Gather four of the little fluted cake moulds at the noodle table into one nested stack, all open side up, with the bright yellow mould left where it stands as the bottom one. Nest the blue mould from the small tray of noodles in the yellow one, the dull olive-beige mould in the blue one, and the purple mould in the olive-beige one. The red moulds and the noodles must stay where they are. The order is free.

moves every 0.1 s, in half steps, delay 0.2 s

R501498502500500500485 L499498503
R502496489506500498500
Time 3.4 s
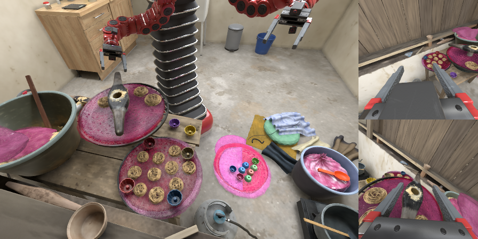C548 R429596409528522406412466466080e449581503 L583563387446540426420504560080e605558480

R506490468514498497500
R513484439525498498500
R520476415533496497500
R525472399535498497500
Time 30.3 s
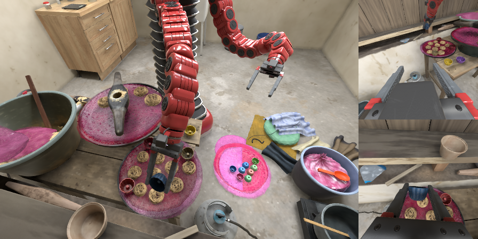C548 R483621292473573437407498538051e500557384 L583610387446540426420504560080e605607479

R501442504e500456500 L501444502e501446496
R499444504e500458500 L501446502e501448496
R499446504e500458500 L501446502e501448496
R497446505e500460500 L499448503e501450497
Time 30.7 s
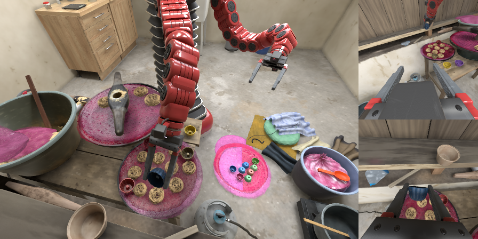C548 R483613292473573437407498538051e499548384 L583602386446540426420504560080e605598479

R499448504e500462500 L499448503e499450498
R500452506e500468500 L499452503e499452498
R500458506e498476501 L501458502e497454499
R499468504e498486501 L501470502e497466499
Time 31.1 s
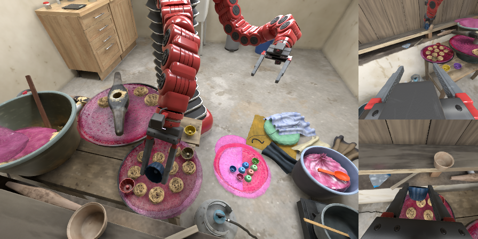C548 R483603292473573437407498538051e499540384 L583592386446540425420504560080e605590479

R499480504e499496503 L501482502
Re500504500
R499494504500500500497
R499494504
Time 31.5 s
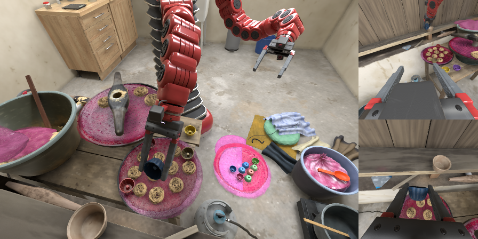C548 R483601292473573437407498538051e499537384 L583590386446540426420504560080e605585479

hold
hold
hold
hold
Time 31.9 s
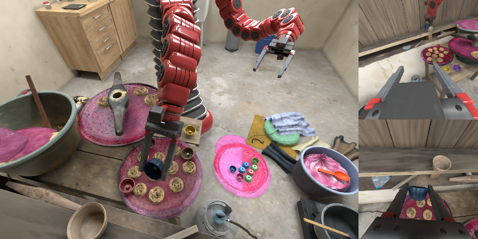C548 R483601292473573437407498538051e499537384 L583590386446540426420504560080e605585479

hold
Re495500497
Re492496496
Re482496498
R499494504
Re480522503
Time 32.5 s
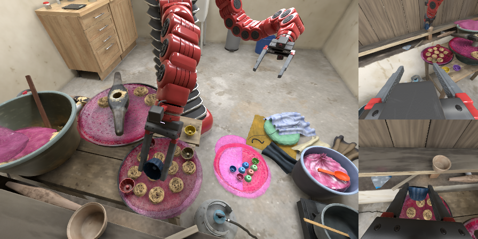C548 R483601292473573437407498538051e498535383 L583590386446540426420504560080e605585479

R500496506500500500500e486538509
Re491548510
R501498508e503546508
R501498508498500501500
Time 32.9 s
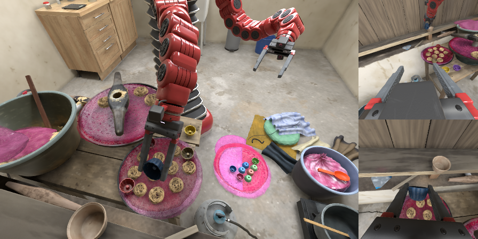C548 R483600292473573437407498538051e495539384 L583590386446540425420504560080e605585479

R506508519495500504500e506566523 L501498504
R510514530491500503500e503584539
R512522542489500504500
R519528555485500505500 L499496503
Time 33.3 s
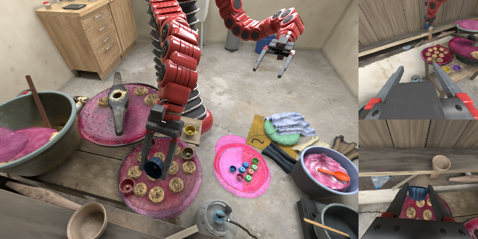C548 R484602294472572436408498538051e495551388 L583590386446540426420504560080e605585479

R523538568482500508500e546614586
R529546581478500510500e560620609 L501498502
R528552590474502511500
R534558600472502512500 L501496504
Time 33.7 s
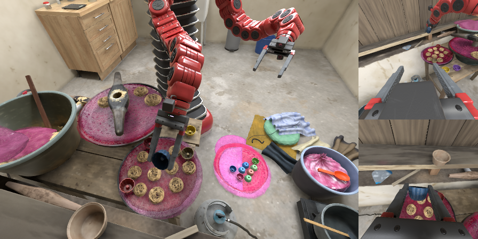C548 R487608305470564429408499538051e501571403 L583590386446540426420504560080e605585479

R536564606471502514500
R538562607472500516500
R540562607472500516500
R540560607469500515500
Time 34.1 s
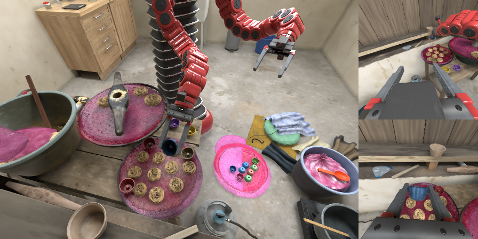C548 R493619322466550421408500539051e513591426 L583590387446540426420504560080e605585479

R543564608469500515500
R543564608469500515500
R543562608471500514500
R542560606470500512500
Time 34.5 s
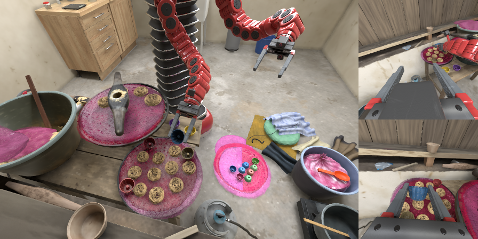C548 R499630341462533414408499540051e514608449 L583590387446540426420504560080e605585479

R540560607470500512500
R540560605470500512500
R537558604470500512500
R533550592474500511500
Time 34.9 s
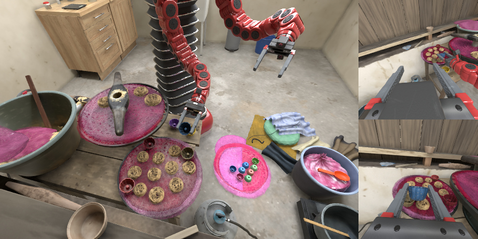C548 R505641360460515409408499540051e510619465 L583590387446540425420504560080e605585479

R524536570480500509500
R517522545
R508512525494502502500
R504506511
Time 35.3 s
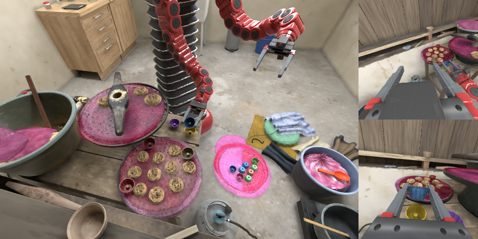C548 R510648373461500408408500539051e511623471 L583590387446540425420504560080e605585479

hold
hold
hold
hold
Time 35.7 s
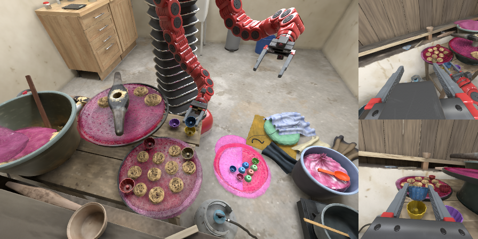C548 R511649374460499408408500540051e512623471 L583590387446540425420504560080e605585479

hold
R498500501
hold
hold
R498498501
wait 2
R498518501
R498536501
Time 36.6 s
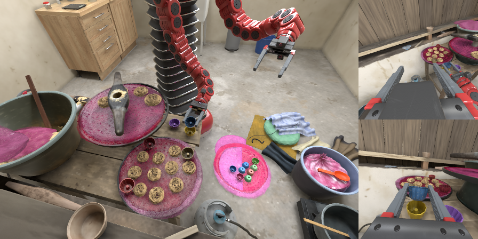C548 R510649374460499408408500540051e512623470 L583590387446540425420504560080e605585479

R497548499
R497544499
R498532501
R499518503502500499514
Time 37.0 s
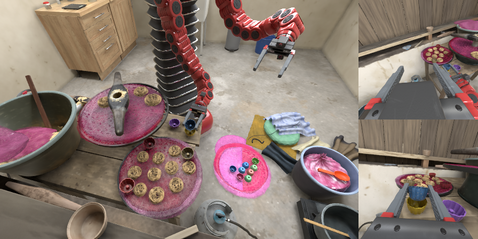C548 R510656374460499408408500540051e516623466 L583590387446540425420504560080e605585479

hold
hold
R498498501
hold
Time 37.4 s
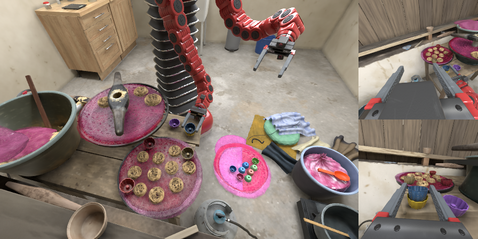C548 R510658374460499408408500540065e518622464 L583590387446540425420504560080e605585479

hold
hold
hold
R498494501e501494497 L498492501
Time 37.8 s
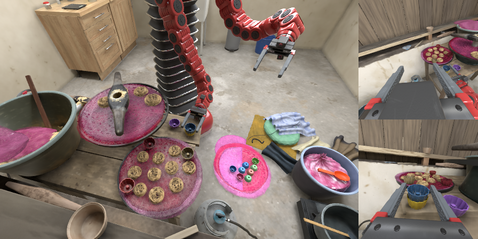C548 R510658374460500408408500540065e518622464 L583590387446540425420504560080e605585479

R498480501e501480497 L498480501e501480497
R501462502e503464497 L498462501e501464497
R499450503e502452499 L499450503e501452497
R499450503e504448494 L499450503e499452498
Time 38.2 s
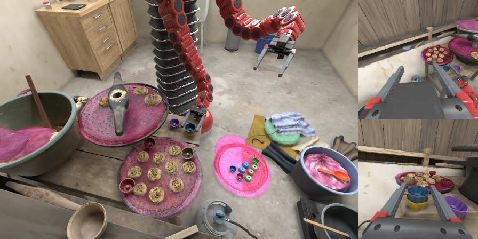C548 R510656374460499408408500540065e517620464 L583587386446540426420504560080e605583479

R500462500e504460494 L499464503e499464498
Re506476494
hold
hold
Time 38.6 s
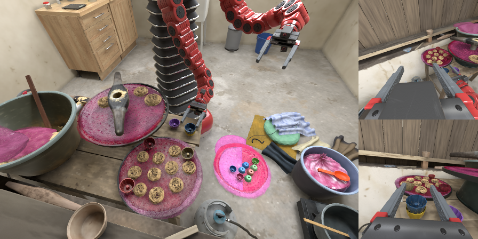C548 R510649374460500408408500540065e518613464 L583581387446540425420504560080e605576479

hold
hold
R496500495508496497500
R496502487516492497500
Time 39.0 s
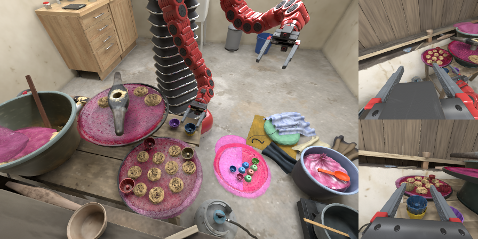C548 R510649374460500408408500540065e518613464 L583581387446540425420504560080e605576479

R492504477527486493500
R494500468533482493500
R493500467537478492500
R495500466539476491500
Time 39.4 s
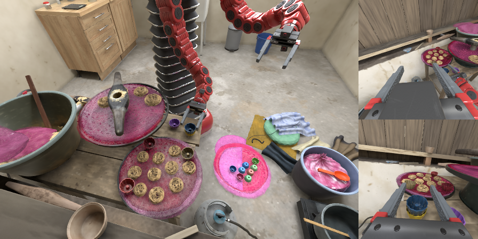C548 R509651370465514407406498535065e509614468 L583581387446540426420504560080e605576479

R495500466540476488500
R493500467540476488500
R492494465537478490500
R490492463533478491500
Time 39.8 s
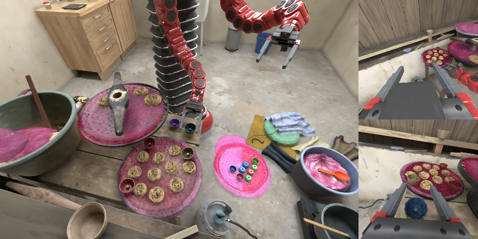C548 R509652365479539410402496522065e505611470 L583581387446540426420504560080e605576479

R488494466533478491500
R492496465535478490500
R498502469539476489500
R500500470540476488500e459474410
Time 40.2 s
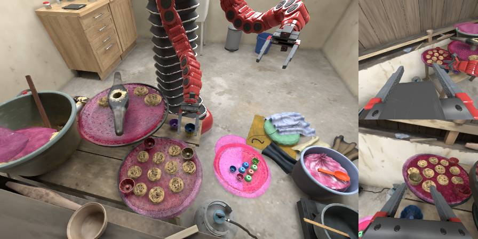C548 R507652359491557418400498509065e504606464 L583581387446540425420504560080e605576479

R499502473543476490500e487460405
R499500473543476490500e507446396 L501496502
R498500475543476490500e505440389
R497494472540476488500e487436382
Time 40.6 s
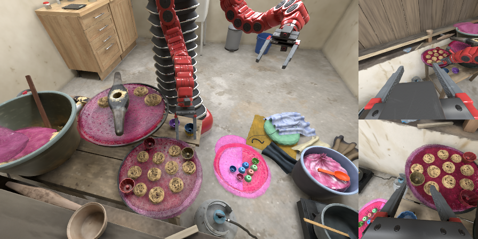C548 R506653353505575434400503496065e500601448 L583581386446540426420504560080e605576479

R495494474540478488500e470434381 L499498503
R494492475539480491500e455434380
R494494483533482493500e453440400
R494494487523488494500e460454427
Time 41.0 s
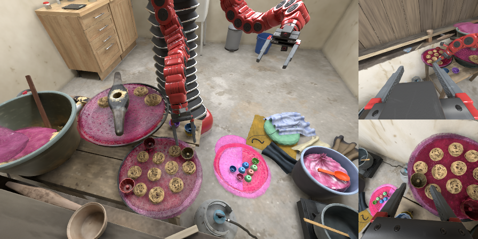C548 R506653348518588455402512485065e497590429 L583580387446540425420504560080e605576479

R496494495513492496500e474470456
hold
R498496501
hold
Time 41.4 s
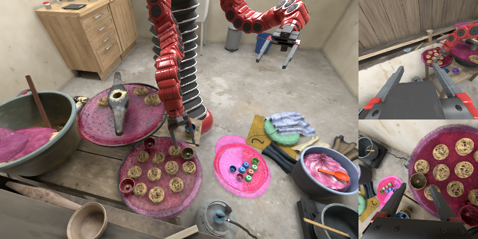C548 R505652347522592466403516480065e492584419 L583580386446540425420504560080e605576479

hold
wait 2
R503496501
hold
R503496501
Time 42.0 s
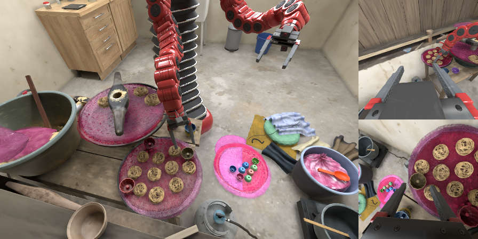C548 R505652346522592466403516480065e491584419 L583580386446540426420504560080e605576479

hold
hold
R506518492e485484480
R511538482
R513546477
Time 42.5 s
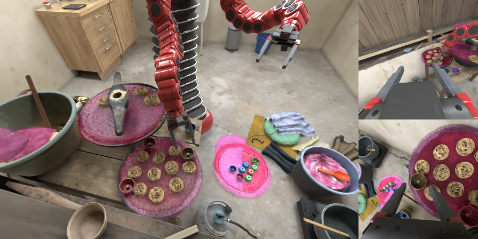C548 R505653346522592467403516480065e491584419 L583580387446540425420504560080e605576479

R513540481e455472450
R506532487500500500500e455462448 L501498502
R502524499e463466460
R497512505502500499497
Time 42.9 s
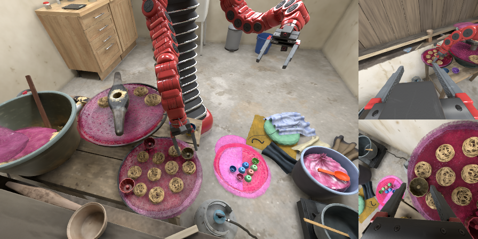C548 R508661342522592467403516480065e485579411 L583581386446540425420504560080e605576480

R495502504
R498500507500500500497
hold
R499496504500500500497
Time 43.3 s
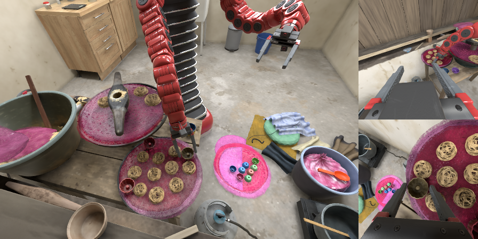C548 R508663342522592467403516480060e482576408 L583580386446540426420504560080e605576480

L499496503
R501496502500500500497
hold
R499498503500500500497
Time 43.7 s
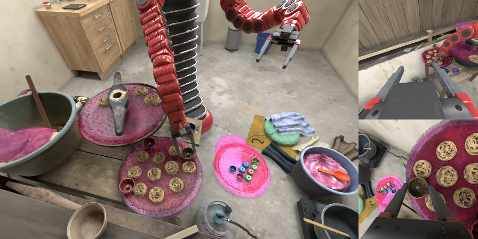C548 R508663342522592467403516480055e482576408 L583580386446540425420504560080e605576479

R499498504 L501498502
R499498504500500500497
R501496502500500500497
R499496503500500500497
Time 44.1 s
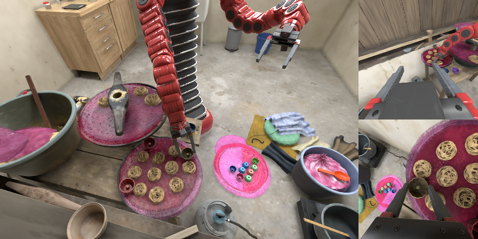C548 R508663342522592467403516480053e482576408 L583580386446540426420504560080e605576479

R501496502500500500497
R499492503500500500497
R499476503498496501497
R497454505496492501497
R503434516493484504497
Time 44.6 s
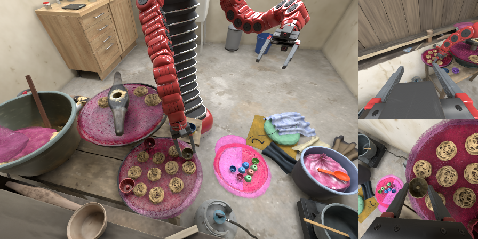C548 R508662342522592468403516480051e482576408 L583580386446540426420504560080e605576479

R507424527494476506497e524480547
R514432535492474509500e543480551
R518452540492474509497e560486552
R522470545491476510500e588496553
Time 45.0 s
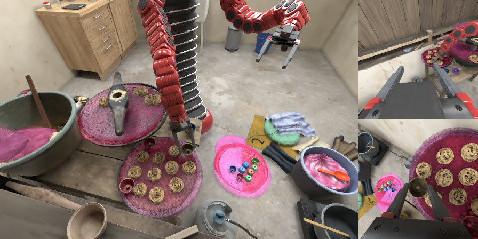C548 R508652345523591467405513470051e486574416 L583580386446540426420504560080e605576479

R524486557492474509500e596504558
R527494567493472511497e597512562
R528498569493474511500e582510557
R527498562495476510500e566514552
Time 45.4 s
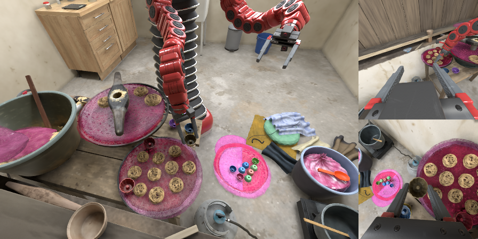C548 R512647352524591465411507456051e502573426 L583581386446540425420504560080e605576479

R519496542494482508500e543514538
R513496525e522514522
R508498512499494503500e510508509
R502498506501498502497
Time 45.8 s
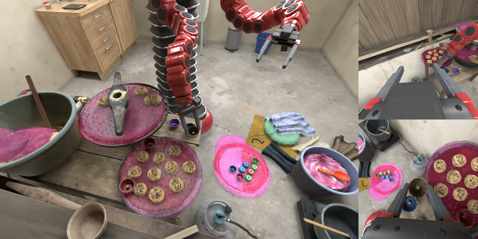C548 R515647362524591465417501445051e510575434 L583580386446540426420504560080e605576479

hold
hold
hold
hold
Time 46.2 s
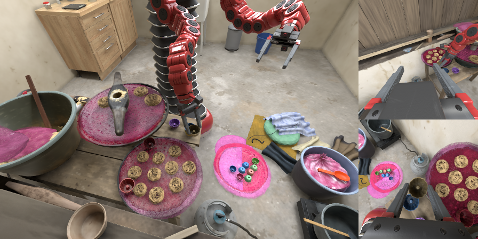C548 R516647363524591466418500443050e511576434 L583580386446540425420504560080e605576479

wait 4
R491500529e510514522
R481504557498502501500e520524548
R478512577e521538569
R479522575499502503500e514538567
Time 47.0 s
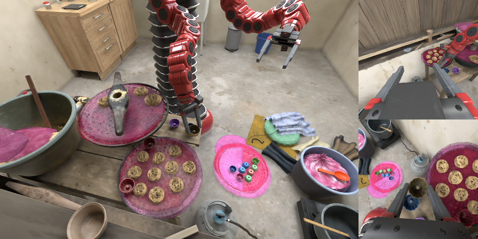C548 R515647365524591466418500443050e512577438 L583581386446540425420504560080e605576479

R486534551
R490542527
R496534512501500502500
R498520507501500502515
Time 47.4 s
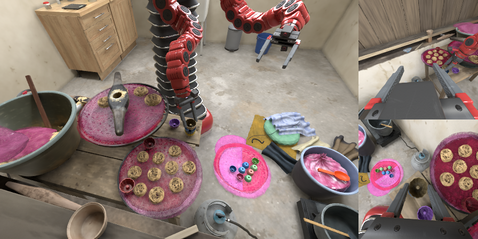C548 R512652376523591464417499444050e514583447 L583580387446540426420504560080e605576479

R499506504
hold
hold
hold
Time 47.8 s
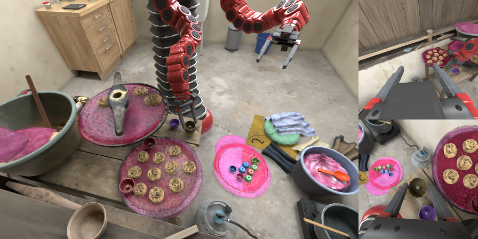C548 R512655376522591464417498444065e514585447 L583580386446540425420504560080e605576479

hold
R498486501498512501500
R496472499497528499500e519490519
R492458503496546499500e528492533
R487454506496558499500e531494542
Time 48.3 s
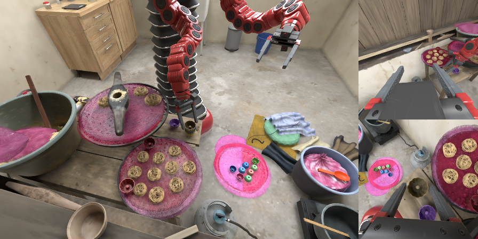C548 R511654376520591463414498449065e515584448 L583580386446540425420504560080e605576479

R484462514494566500500e535496547
R479476520494568500500e531500549
R475490527494568502500e527506548
R471498533496568501500e519512544
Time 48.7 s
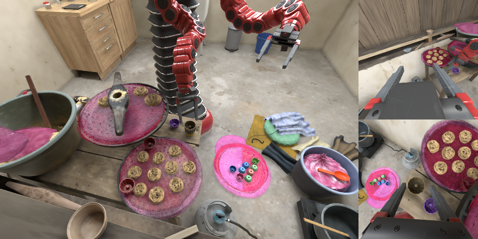C548 R509647378505589456401498483065e520583456 L583580386446540426420504560080e605576479

R470502537496568501500e520510540
R469504538494568500500
R470504542494568500500
R470506542496568499500
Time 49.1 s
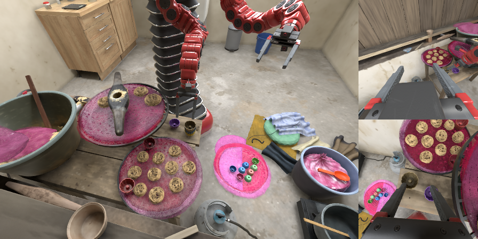C548 R504647384486588455403497524065e524584464 L583580386446540425420504560080e605576479

R470504542496568501500
R472504541496566501500
R476502536496556501500
R482502527497542499500
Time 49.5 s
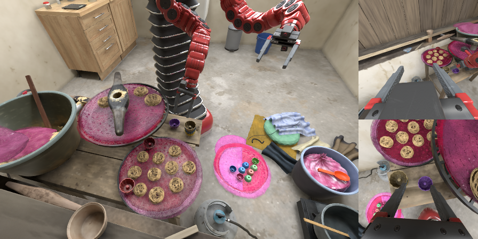C548 R499649391469587461420498560065e527583467 L583580387446540425420504560080e605576479

R489500516497524499500
R494500508500512500500
hold
R499498503500502500500
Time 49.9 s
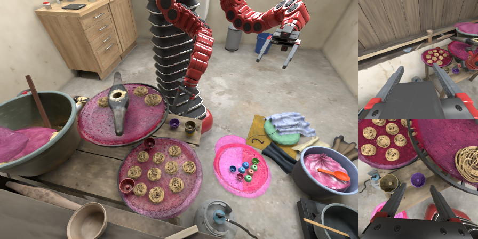C548 R497649395463587467433499574065e528584467 L583580386446540425420504560080e605576479

hold
hold
hold
hold
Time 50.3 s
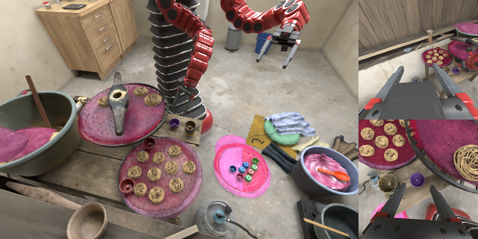C548 R497649395462587467433499575065e528584467 L583580387446540425420504560080e605576479

hold
hold
R500498500
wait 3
R491520492
R482542485
R473560477
R475562475499500498500
